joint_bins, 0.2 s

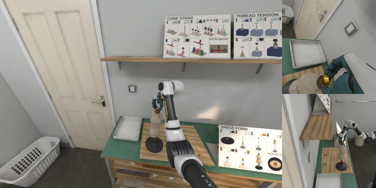R joints 56 6 85 22 -107 -18, 614 -230 395, -1 -1 -100, 89 45 -1, 23, tips 14 28 124, 24 66 125, 6 66 125, -9 40 61, -21 40 55. Torso joints 456. Base. Camera 83 -20 789, 88 -15 -44, -17 -99 0

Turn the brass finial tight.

148 139 90 179 114 59 62 128 127 128 128 128 128 128 128 128 128 128 129 128 128 128 128 128 128 128
